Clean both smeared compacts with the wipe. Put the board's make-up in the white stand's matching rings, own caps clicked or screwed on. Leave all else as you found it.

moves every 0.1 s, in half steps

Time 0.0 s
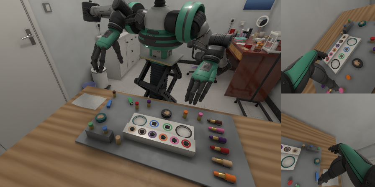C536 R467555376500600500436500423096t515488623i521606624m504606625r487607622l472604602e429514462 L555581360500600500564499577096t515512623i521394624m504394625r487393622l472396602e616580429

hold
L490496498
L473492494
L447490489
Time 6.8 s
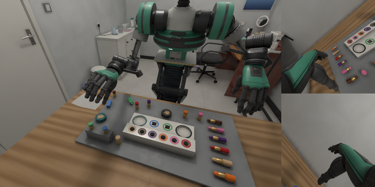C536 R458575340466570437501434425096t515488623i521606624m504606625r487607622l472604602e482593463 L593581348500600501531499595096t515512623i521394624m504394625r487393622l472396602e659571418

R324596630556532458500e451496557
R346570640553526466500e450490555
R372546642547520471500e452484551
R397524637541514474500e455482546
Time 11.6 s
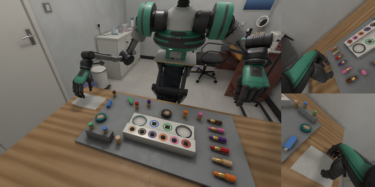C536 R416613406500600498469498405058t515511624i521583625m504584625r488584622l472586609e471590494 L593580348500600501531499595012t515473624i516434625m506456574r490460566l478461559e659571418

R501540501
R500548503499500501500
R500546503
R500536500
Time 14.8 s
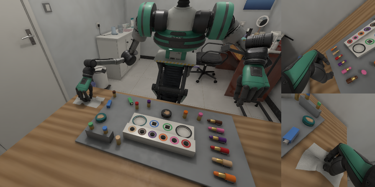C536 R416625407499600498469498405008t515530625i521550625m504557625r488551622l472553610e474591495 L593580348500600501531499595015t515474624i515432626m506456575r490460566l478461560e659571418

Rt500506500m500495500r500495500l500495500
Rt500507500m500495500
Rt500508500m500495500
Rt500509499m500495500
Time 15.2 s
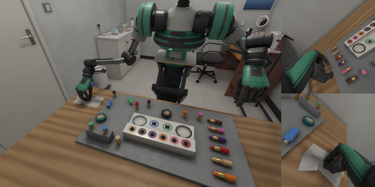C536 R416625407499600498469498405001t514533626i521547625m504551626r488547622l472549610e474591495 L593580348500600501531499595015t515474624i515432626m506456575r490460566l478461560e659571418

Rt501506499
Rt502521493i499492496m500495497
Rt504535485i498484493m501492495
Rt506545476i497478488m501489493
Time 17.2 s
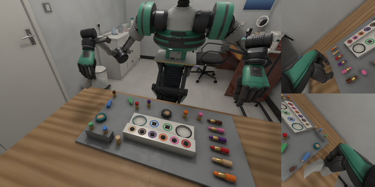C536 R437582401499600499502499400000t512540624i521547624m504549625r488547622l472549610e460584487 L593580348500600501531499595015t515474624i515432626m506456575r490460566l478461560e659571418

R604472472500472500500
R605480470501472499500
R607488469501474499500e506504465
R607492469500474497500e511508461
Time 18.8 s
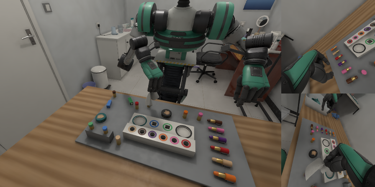C536 R516587378499600501565502424000t512541624i521546624m504550625r488547622l472549610e472586457 L593580347500600501531499595015t515474624i515432626m506456575r490460566l478461560e659571418

R509520498499494499500
hold
hold
hold
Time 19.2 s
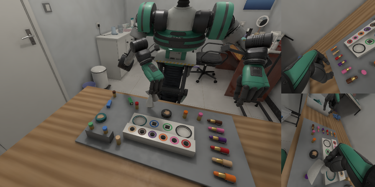C536 R516589378499600501567501425000t512541624i521546624m504550625r488547622l472549610e473587458 L593580348500600501531499595015t515474624i515432626m506456575r490460566l478461560e659571418

hold
hold
hold
hold
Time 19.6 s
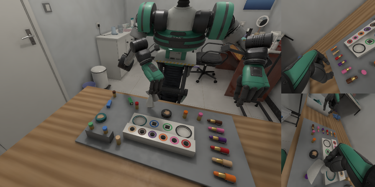C536 R516589378499600501567501425000t512541624i521546624m504550625r488547622l472549610e473587458 L593580348500600501531499595015t515474624i515432626m506456575r490460566l478461560e659571418

hold
hold
hold
hold
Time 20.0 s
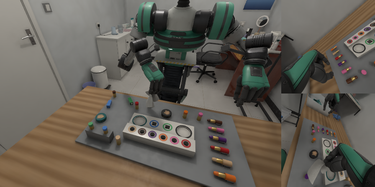C536 R516589378499600501566501425000t512541624i521546624m504550625r488547622l472549610e473587458 L593580348500600501531499595015t515474624i515432626m506456575r490460566l478461560e659571418

hold
hold
hold
hold
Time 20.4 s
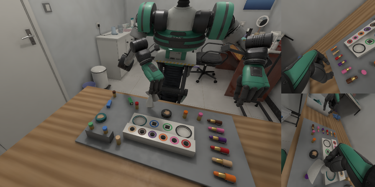C536 R516589378499600501566501425000t512541624i521546624m504550625r488547622l472549610e473587458 L593580348500600501531499595015t515474624i515432626m506456575r490460566l478461560e659571418

hold
hold
hold
R519494497
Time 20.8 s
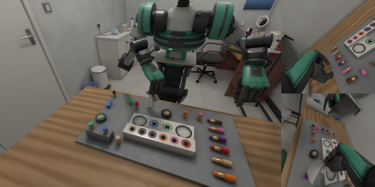C536 R516589378499600501566501425000t512541624i521546624m504550625r488547622l472549610e473587458 L593580348500600501531499595015t515474624i515432626m506456575r490460566l478461560e659571418

R537490491
R565502482
R580528479e545510478
R573564483499500499500e542520502
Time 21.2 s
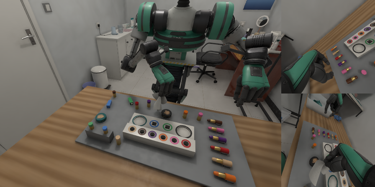C536 R529592374499600501567501425000t512541624i521546624m504550625r488547622l472549610e478587453 L593580348500600501531499595015t515474624i515432626m506456575r490460566l478461560e659571418

R552588489e528524526
R524594494e512520538
R510584499e506516537
R501572501
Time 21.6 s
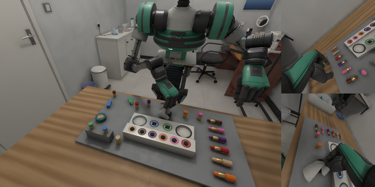C536 R534609373500600501567501425000t512541624i521546624m504550625r488547622l472549610e482591458 L593580348500600501531499595015t515474624i515432626m506456575r490460566l478461560e659571418

R499560501
R500546500
R500536500
R502520496
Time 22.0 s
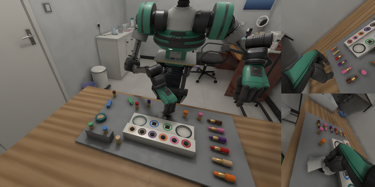C536 R534618373500600500566500425000t512541624i521546624m504550625r488547622l472549610e483593462 L593580348500600501531499595015t515474624i515432626m506456575r490460566l478461560e659571418

R503508495
R511506498
R515506505
R509506516
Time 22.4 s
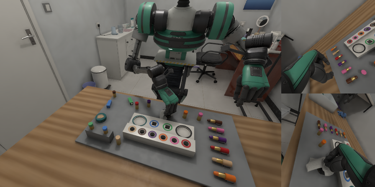C536 R536618373500600500566500425000t512541624i521546624m504550625r488547622l472549610e484593461 L593580348500600501531499595015t515474624i515432626m506456575r490460566l478461560e659571418

R496506522
R482506519
R474506507
R474506491
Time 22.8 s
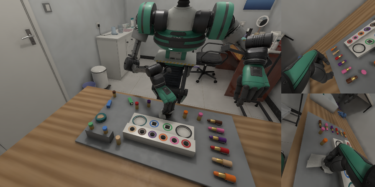C536 R534618375500600500567500425000t512541623i521546624m504550625r488547622l472549610e482593464 L593580348500600501531499595015t515474624i515432626m506456575r490460566l478461560e659571418

R481506479
R496506474
R508506476
R521504487
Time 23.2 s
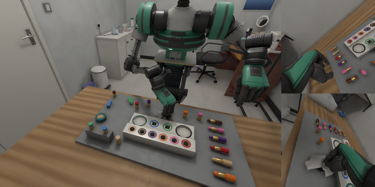C536 R533618371500600500566500425000t512541623i521546624m504550625r488547622l472549610e482592461 L593580348500600501531499595015t515474624i515432626m506456575r490460566l478461560e659571418

R526506499500500500500
R522506515
R511504525
R497504527
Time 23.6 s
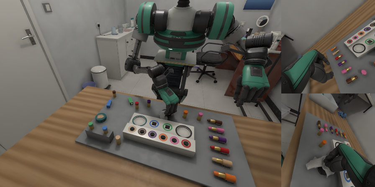C536 R537618373500600499566500425000t512541623i521546624m504550625r488547622l472549610e483593462 L593580348500600501531499595015t515474624i515432626m506456575r490460566l478461560e659571418

R486504523
R477506510
R473504497
R477504483
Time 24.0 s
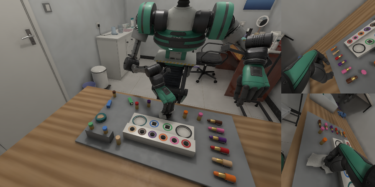C536 R533618375500600499567500425000t511542623i521546624m504551625r488547622l472549610e481593464 L593580348500600501531499595015t515474624i515432626m506456575r490460566l478461560e659571418

R489504475
R504504475
R518504481t509536479
R524504494
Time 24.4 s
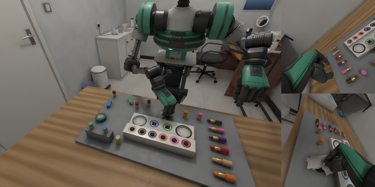C536 R534618370500600500566500425000t512542623i521546624m504551625r488547622l472549610e482592461 L593580348500600501531499595015t515474624i515432626m506456575r490460566l478461560e659571418

R525504510
R514504522
R504504529
R490504525
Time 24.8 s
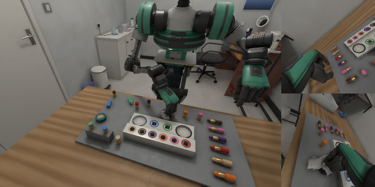C536 R537618374500600499567500425000t512542623i521546624m504551625r488547622l472549610e483593462 L593580348500600501531499595015t515474624i515432626m506456575r490460566l478461560e659571418

R481504517
R473504503
R474504489
R483504478
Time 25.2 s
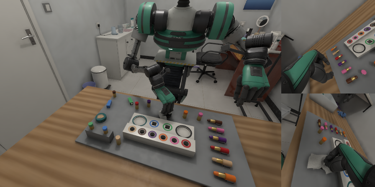C536 R532618374500600500567500425000t511542623i521546624m504551625r488547622l472549610e481593464 L593580348500600501531499595015t515474624i515432626m506456575r490460566l478461560e659571418

R499504474
R513504478
R522504488
R518504505
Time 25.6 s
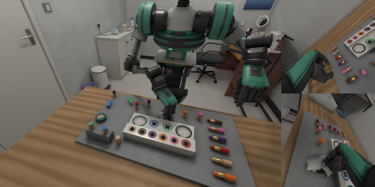C536 R535618370500600500567500425000t511542623i521546624m504551625r488547622l472549610e482592460 L593580348500600501531499595015t515474624i515432626m506456575r490460566l478461560e659571418

R510504518
R503504516
hold
hold
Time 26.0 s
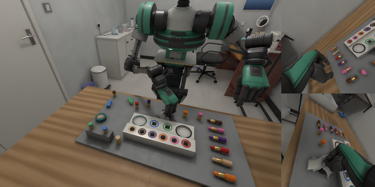C536 R536618372500600499567500425000t511542623i521546624m504551625r488547622l472549610e483592462 L593580348500600501531499595015t515474624i515432626m506456575r490460566l478461560e659571418

hold
R499482501
R499456501
R499422501
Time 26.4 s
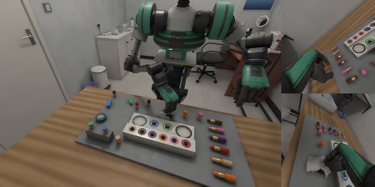C536 R536613373500600500567500425000t511542623i521546624m504551625r488547622l472549610e482592460 L593580348500600501531499595015t515474624i515432626m506456575r490460566l478461560e659571418

R499400501500502500500e505488463
R499384499500508500500
R493384498500518500500e496474447
R468396491500526500500e473464452
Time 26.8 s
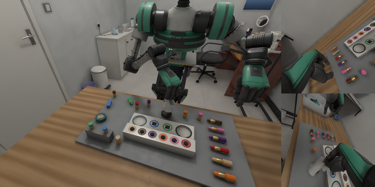C536 R535590372500600499560499420000t512542623i521546624m504551625r488547622l472549610e482589452 L593580348500600501531499595015t515474624i515432626m506456575r490460566l478461560e659571418

R440414487501530501500e465466464
R409450479503528500500
R394482477501526499500
R384506475500524500500
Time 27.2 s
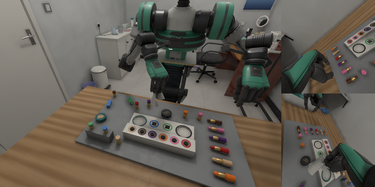C536 R516582369501600500544500410000t512542623i521546624m504551625r488547622l472549610e475584449 L593580348500600501531499595015t515474624i515432626m506456575r490460566l478461560e659571418

R382512476500524500500
R382514476500524500500
R384512475500524500500
R384514475500522503500
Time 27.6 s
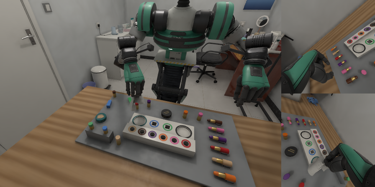C536 R493584364501600500529500404000t511542623i521546624m504551625r488547622l472549610e468582454 L593580348500600501531499595015t515474624i515432626m506456575r490460566l478461560e659571418

R382512474500522503500
R384514475499524501500
R387512475500524500500
R389512475500522500500
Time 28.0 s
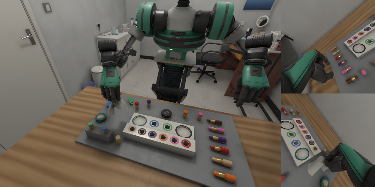C536 R470587359501600501514500401000t511542623i521546624m504551625r488547622l472549610e462579456 L593580348500600501531499595015t515474624i515432626m506456575r490460566l478461560e659571418

R396510477499520501500
R419508484499516501500
R445506490500512503500
R473502494
